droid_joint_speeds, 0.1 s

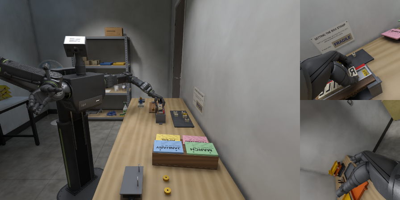R joints 20 128 -9 142 -138 76 35, 437 -428 408, 99 -15 2, -13 -92 -38, 81, tips 13 -10 103, 18 89 104, 3 90 105, -11 90 102, -24 88 86. L joints 98 104 -109 131 40 -48 83, 434 416 123, 30 -18 -93, -84 -52 -17, 27, tips 13 -19 104, 20 -58 106, 5 -59 105, -8 -36 49, -18 -35 44. Torso joints 686. Base. Camera 1015 -708 566, -49 82 -29, 86 52 0

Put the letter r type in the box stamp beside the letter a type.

[0.00, 0.00, 0.00, 0.00, 0.00, 0.00, 0.00, 0.00, 0.000, 0.000, 0.000, 0.000, 0.000, 0.000, 0.000, 0.000, 0.000, 0.000, 0.000, 0.000, 0.000, 0.000, 0.000, -0.01, 0.02, 0.00, -0.02, 0.01, 0.03, -0.03, 0.85, -0.001, 0.011, 0.005, 0.000, 0.000, 0.000, 0.000, 0.000, 0.000, 0.000, 0.001, 0.011, 0.000, 0.000, 0.000, 0.000, 0.000, 0.000, 0.00]
